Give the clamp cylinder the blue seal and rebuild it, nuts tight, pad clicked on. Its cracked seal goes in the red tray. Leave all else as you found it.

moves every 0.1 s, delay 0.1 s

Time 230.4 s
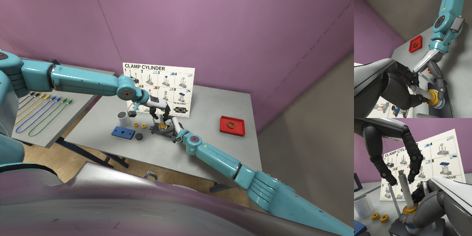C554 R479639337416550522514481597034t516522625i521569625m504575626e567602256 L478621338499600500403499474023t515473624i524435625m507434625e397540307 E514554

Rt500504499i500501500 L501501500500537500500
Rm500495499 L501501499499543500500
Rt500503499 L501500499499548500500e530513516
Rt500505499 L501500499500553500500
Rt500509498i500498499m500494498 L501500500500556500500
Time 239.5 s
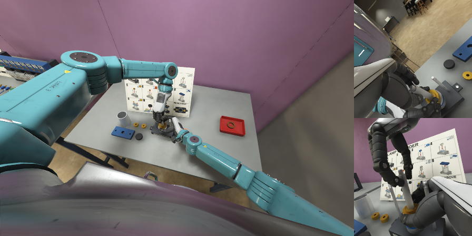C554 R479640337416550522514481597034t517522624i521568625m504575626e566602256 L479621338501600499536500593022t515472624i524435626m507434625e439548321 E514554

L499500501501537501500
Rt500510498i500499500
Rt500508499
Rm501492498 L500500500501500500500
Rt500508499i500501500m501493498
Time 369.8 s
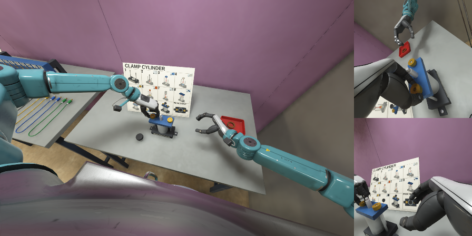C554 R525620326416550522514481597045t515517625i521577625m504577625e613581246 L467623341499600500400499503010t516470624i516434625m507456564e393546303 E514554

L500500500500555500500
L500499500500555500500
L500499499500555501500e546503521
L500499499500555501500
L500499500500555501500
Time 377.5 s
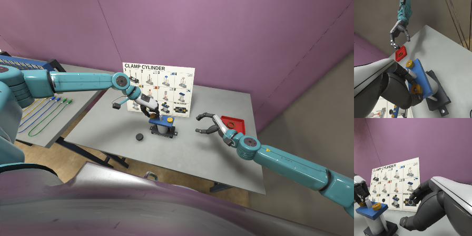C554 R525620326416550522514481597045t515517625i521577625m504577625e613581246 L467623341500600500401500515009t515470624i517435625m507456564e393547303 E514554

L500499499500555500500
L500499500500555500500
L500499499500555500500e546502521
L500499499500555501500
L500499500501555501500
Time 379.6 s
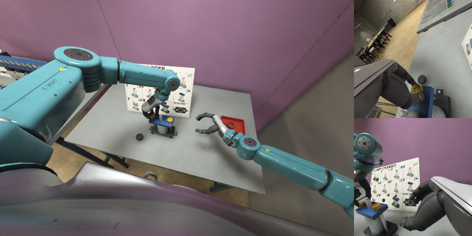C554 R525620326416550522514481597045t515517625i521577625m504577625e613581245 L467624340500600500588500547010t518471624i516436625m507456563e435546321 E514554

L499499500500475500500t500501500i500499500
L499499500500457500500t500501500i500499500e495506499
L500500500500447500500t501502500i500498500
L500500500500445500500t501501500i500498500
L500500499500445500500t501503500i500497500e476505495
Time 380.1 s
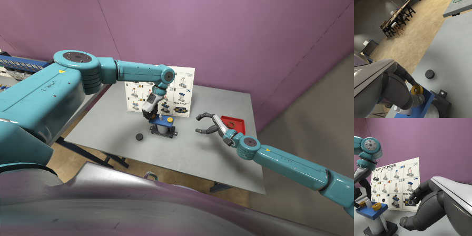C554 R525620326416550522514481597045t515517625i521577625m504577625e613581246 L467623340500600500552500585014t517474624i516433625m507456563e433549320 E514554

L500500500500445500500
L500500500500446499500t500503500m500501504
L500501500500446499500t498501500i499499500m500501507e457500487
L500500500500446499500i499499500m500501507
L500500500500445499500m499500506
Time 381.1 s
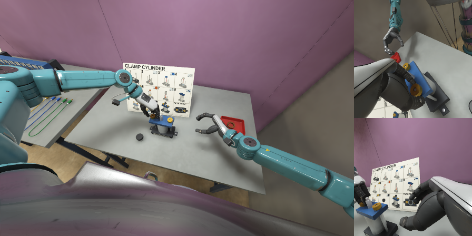C554 R525620326416550522514481597045t515517625i521577625m504577625e613581246 L467624341499600500401499515018t516477624i515430625m506457573e395548304 E514554

L501499499500466499500
L500500498500470499500
L501500498500471499500e492503492
L501500499500469500500e491517489
L500500500500465500500e493527488
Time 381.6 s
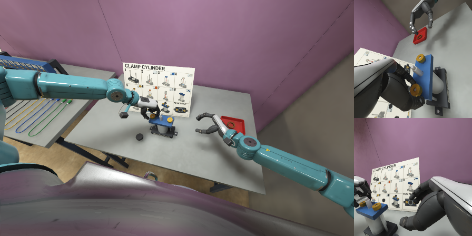C554 R525620326416550522514481597045t515517625i521577625m504577625e613581246 L467623340499600500411499454019t515477624i515429625m506457574e389543300 E514554

L499500502500461500500e497530490
L500500502501455500500
L501500501501449500500
L501499501501446500500
L501499501501447500500
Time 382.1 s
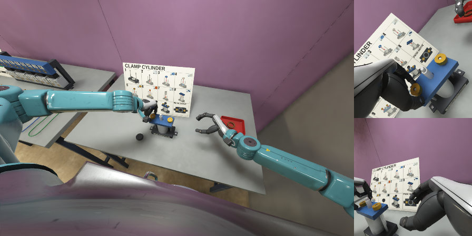C554 R525620326416550522514481597045t515517625i521577625m504577625e613581246 L467623340500600499467499406019t515477624i515429625m506457574e390557298 E514554

L500500500501463501500
L500500500501484501500
hold
hold
hold
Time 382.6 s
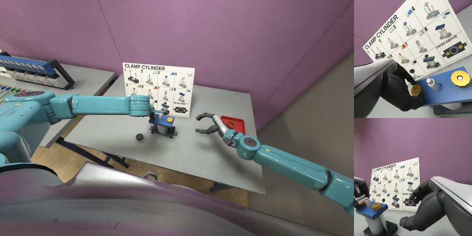C554 R525620326416550522514481597045t515517625i521577625m504577625e613581246 L467623340500600501519500402019t515477624i515429625m506457574e400565303 E514554

L501501500499501500500t500496500i500505500
L500501500499502500500t500495500
L500501500500503500500i500506500
L500501500500505500500t500496500i500506500
L500501499500510500500t500496499i501505499
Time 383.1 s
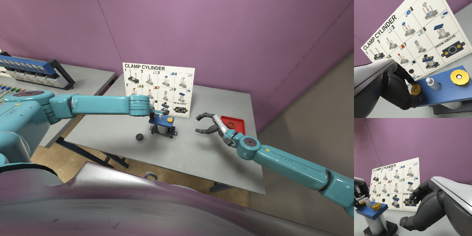C554 R525620326416550522514481597045t515517625i521577625m504577625e613581246 L467623341500600500516500401013t516473624i515433626m506457574e399565303 E514554

L500501499500516500500t501488497i502512496m500499498
L500501500500528500500t501481494i503520493m500500497e481485491
L500500500500540500500t501480493i503521492m500500497
L500500499500545500500t500479493i504522492m500500497
L500500499499546500500t498480493i504522492m500500497
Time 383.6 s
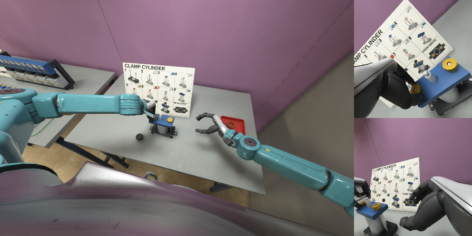C554 R525620326416550522514481597045t515517625i521577625m504577625e613581246 L467623340499600500476500403009t518470624i515436625m506457571e392559298 E514554

L501500499499543499500t497481494m500500497e490480496
L501500499499540499500t495482494m500500497
L501500499500530499500
Lt493481494m500500497
L500500499500504500500
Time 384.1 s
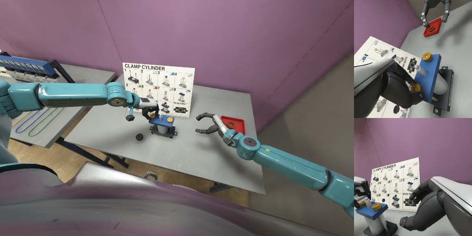C555 R525620326416550522514481597045t515517625i521577625m504577625e613581245 L467624341500600500418500442009t521470624i515435625m506456567e387550296 E514554

Lt492481494m500500497
L500500499500501500500
hold
Lt491481493i504523492m500499499
L501500499500503500500
L500500499500514500500e503493505
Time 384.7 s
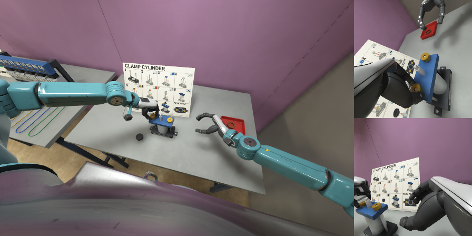C554 R525620326416550522514481597045t515517625i521577625m504577625e613581245 L467624341500600500417500445009t521470624i515435625m506456563e387550296 E514554

L500500499500525500500
L500500500500521500500t491482493
L500500500500511500500
L500500500i504525491
hold
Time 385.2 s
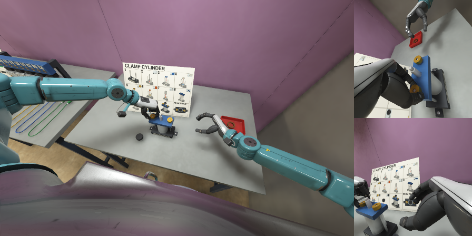C554 R525620326416550522514481597045t515517625i521577625m504577625e613581246 L467623340500600499405500469008t518469624i515436625m506455563e388548299 E514554

hold
Lt496489497i503514496
Lt499498500i500502500
Lt500501500i500499500
Lt499501500i499499500
Lt499502499i500498499
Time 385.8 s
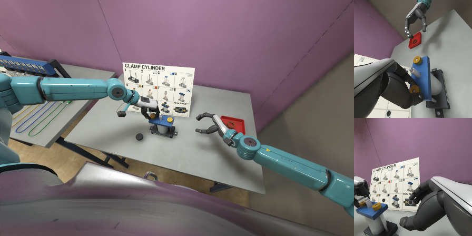C554 R525620326416550522514481597045t515517625i521577625m504577625e613581246 L467623340500600500405500470010t519471624i515435626m506455562e388548299 E514554

Lt499502500i500498500
Lt498507500i500493500m500501503
Lt497515500i500486499m500501507
Lt497517500i500484499m500501509
Lt498511500i500490500
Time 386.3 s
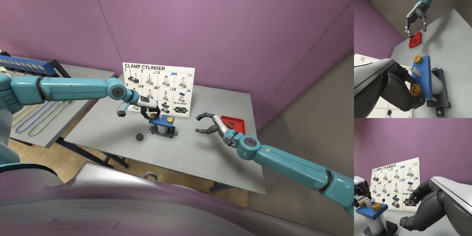C554 R525620326416550522514481597045t515517625i521577625m504577625e613581246 L467623340500600500405500470022t517479624i515427625m506457566e389548299 E514554

Lm500500505
Lt500501500
hold
hold
L500495500
L500482500
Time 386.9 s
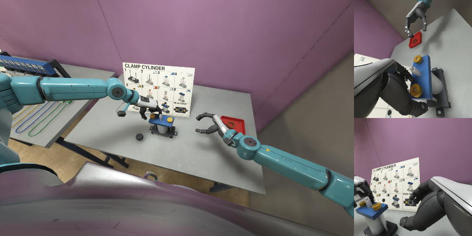C554 R525620326416550522514481597045t515517625i521577625m504577625e613581246 L467623340500600500405500469038t515490624i515417625m506457574e388548299 E514554

L497470498
L489464493
L479468486
L467482478
L459501474
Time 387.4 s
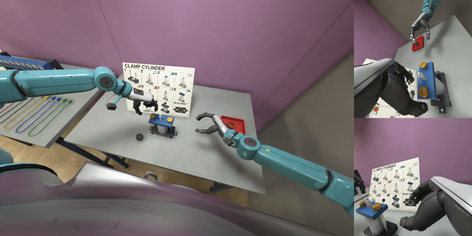C554 R525620326416550522514481597045t515517625i521577625m504577625e613581246 L462609337500600500405500469038t515490624i515417625m506457574e382543293 E514554

L461520475
L470535480
L482546488
L491552494
L497555498e511513518
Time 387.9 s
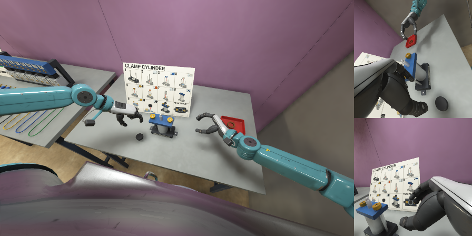C554 R525620326416550522514481597045t515517625i521577625m504577625e613581246 L446621326500600500405500469038t515490624i515417625m506457574e374543279 E514554

L499551499
L500539500
L500526499
L500512500
hold
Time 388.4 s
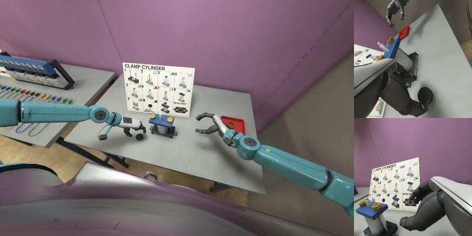C554 R525620326416550522514481597045t515517625i521577625m504577625e613581246 L445644325500600500405500470038t515490624i515417625m506457574e379550286 E514554

hold
hold
hold
L499509501
L499518501
L499520501
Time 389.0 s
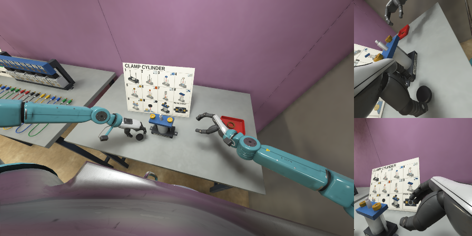C554 R525620326416550522514481597045t515517625i521577625m504577625e613581246 L445646326500600500405500469038t515490624i515417625m506457574e380551287 E514554

L500516501
L500509500
hold
hold
Lt500497500i500503500
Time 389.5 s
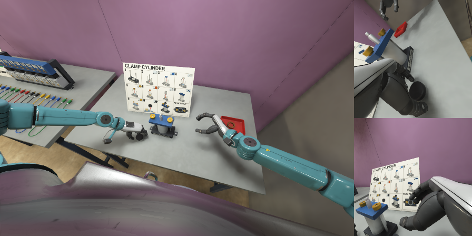C554 R525620326416550522514481597045t515517625i521577625m504577625e613581246 L445653326500600500405500469038t515490624i515417625m506457574e382555288 E514554

Lt500491500i500508500
Lt500488500i500512500
Lt500489500i500512500
Lt500492500i500506500
Lt500501500i501503499
Lt501495499i502509498m500500498
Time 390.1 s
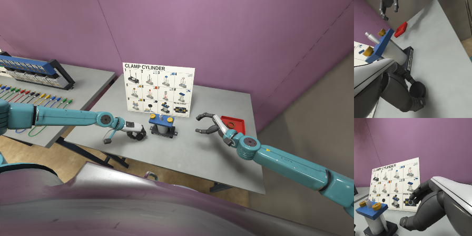C554 R525620326416550522514481597045t515517625i521577625m504577625e613581246 L445653326500600500405500469023t515480624i515427626m506457574e382555288 E514554

Lt501489498i502515497m500500497
L500498500t501485497i501514497m500500497
L500488500500498500500t501483497i501515497m500500497
L500476500500496500500m500500497
L500461500500492500500m500500497
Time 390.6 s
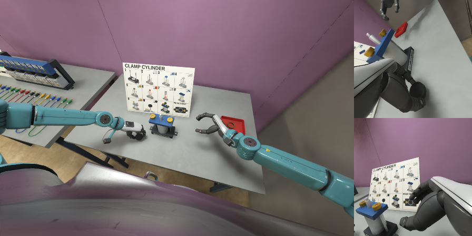C554 R525620326416550522514481597045t515517625i521577625m504577625e613581246 L445651326500600500405500468022t515480624i515429625m507457570e381554288 E514554

L500450500500488500500i502516496m500500497
L500445500500486500500
L500444500499486500500m500500497
L502444501499485500500
L506446502500484500500
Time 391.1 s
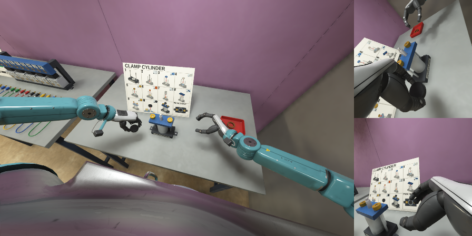C554 R525620326416550522514481597045t515517625i521577625m504577625e613581246 L445625326500600500413500450022t515480624i515429625m507457566e373543277 E514554

L519456507500483500500m500499498
L534468512500483500500
L547483517500483500500e525503548
L552494519500484499500
L553500519500485499500
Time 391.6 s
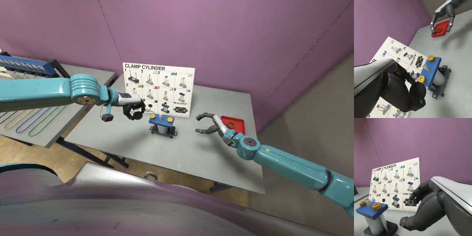C554 R525620326416550522514481597045t515517625i521577625m504577625e613581246 L457605330499600500432500427022t515480624i515429625m507456563e376541284 E514554

L550503516500486499500
L534510511500491500500
L517516505500495500500
L505513501
hold
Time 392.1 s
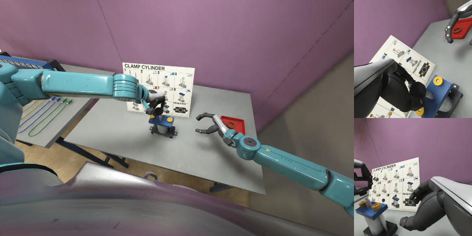C554 R525620326416550522514481597045t515517625i521577625m504577625e613581245 L478609338499600500448499415022t515480624i515429625m507456563e394546304 E514554

hold
hold
L501504500
L501507500
L501508500
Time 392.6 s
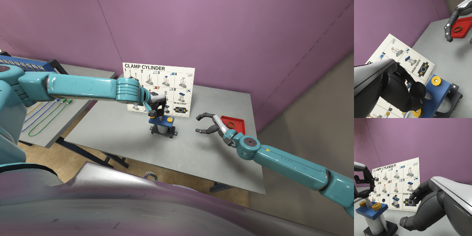C554 R525620326416550522514481597045t515517625i521577625m504577625e613581246 L478611338500600500448500414022t515480624i515429625m507456563e395547305 E514554

L500507500
L500505500
hold
hold
Lt501488498i502512498m500499500
Lt500496499i500504499m500499500
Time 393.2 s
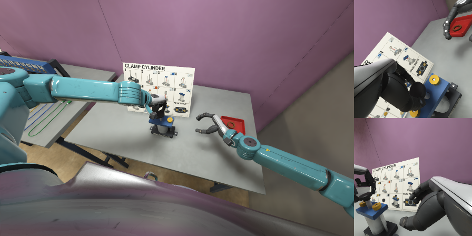C554 R525620326416550522514481597045t515517625i521577625m504577625e613581246 L479614338500600500448500414022t515480624i515429625m507456563e395549305 E514554

Lt500501500i500499500m500501500
Lt500501500i500499500m500501500
Lt500502500i500498500
Lt500502500i500498500
Lt500505500i500494500m500500502
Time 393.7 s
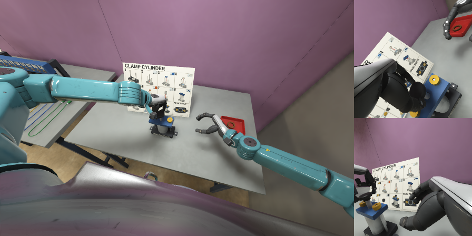C554 R525620326416550522514481597045t515517625i521577625m504577625e613581246 L479614338500600500448500414026t515482624i515427625m507456563e395549305 E514554

Lt500506500i500492500m500501506
Lt500504500m500501507
Lm500500506
Lm500500505
hold
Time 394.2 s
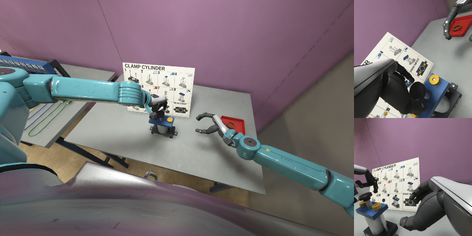C554 R525620326416550522514481597045t515517625i521577625m504577625e613581246 L479614338500600500448500414035t515488624i515419625m507457571e395549305 E514554

L500499500m500500503
L500495500
L499490499
L499488499e498491500
L501488501
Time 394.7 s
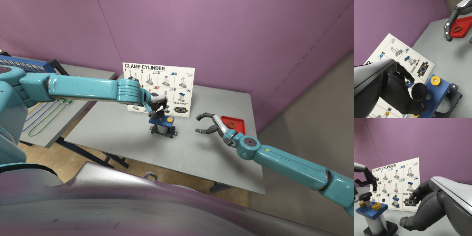C554 R525620326416550522514481597045t515517625i521577625m504577625e613581246 L478611338500600500448500414035t515488624i515418625m507457574e395548304 E514554

L505492507
L509496514
L510500517
L510502516
L506505509
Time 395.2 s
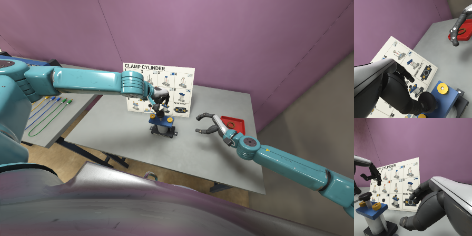C554 R525620326416550522514481597045t515517625i521577625m504577625e613581245 L482608343500600500448500414035t515488624i515418625m507457574e398546307 E514554

L502508503
L500509500
L500509500
L500510500
L499511500
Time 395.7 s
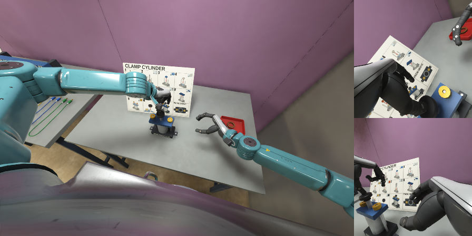C554 R525620326416550522514480597045t515517625i521577625m504577625e613581246 L483611345500600500448500414037t514490624i515418625m507457574e400548309 E514554

Lt501497500
Lt502496500
L498505499
L498499499t502496501
L499494499t502496501
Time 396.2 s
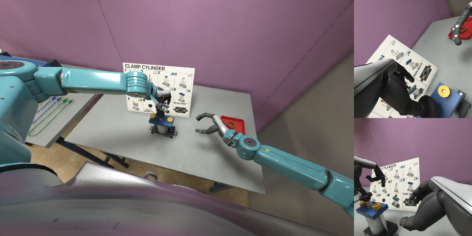C554 R525620326416550522514481597045t515517625i521577625m504577625e613581246 L483611345499600499448498415036t514488624i515418625m507457574e400547309 E514554

L499491499t502497501
L496493493t500501500
L492496487
L489500484e488497492
L490502484e488498492
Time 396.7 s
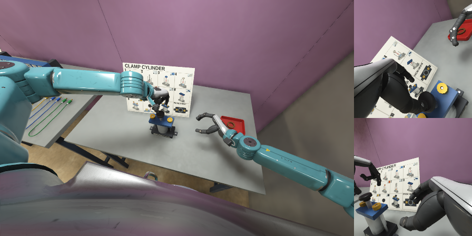C554 R525620326416550522514481597045t515517625i521577625m504577625e613581246 L481608341500600500448500414034t516487625i515418625m507457574e398547307 E514554

L494507490e493501495
L498511496
L500512500
L500511500
L500508500
